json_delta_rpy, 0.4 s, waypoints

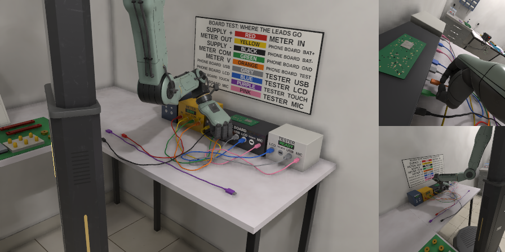R 452 198 36, 13 3 -99, 24 -97 0, 0, tips 22 43 129, 25 62 131, 8 53 82, -13 50 72. Base. Camera -195 -1003 643, 36 85 -38, 93 -38 3

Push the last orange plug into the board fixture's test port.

{"arm": {"position": {"x": 9.9, "y": 4.4, "z": 1.1}, "thumb": {"thumb_x": 0.8, "thumb_y": 4.3, "thumb_z": -1.7}, "index": {"index_x": 0.6, "index_y": -4.2, "index_z": -2.4}, "middle": {"middle_x": 0.0, "middle_y": 0.1, "middle_z": 0.2}, "ring": {"ring_x": 0.0, "ring_y": 0.0, "ring_z": 0.1}}}
